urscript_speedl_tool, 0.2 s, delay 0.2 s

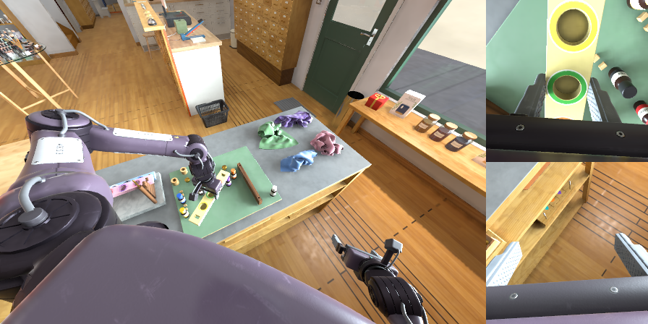R 368 598 106, 26 77 59, 91 0 -41, 110. L -142 658 325, 1 100 0, -91 1 41, 46. Base. Camera 792, 0 79 61, 100 0 0

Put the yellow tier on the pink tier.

speedl(in_tool([0.000, 0.000, 0.000, 0.00, 0.00, 0.00]), a=5) # right
rq_move(0) # right
speedl(in_tool([-0.020, 0.191, -0.045, 0.01, 0.00, -1.10]), a=5) # left
rq_move(171) # left
set_base([0.000, 0.000, 0.00])
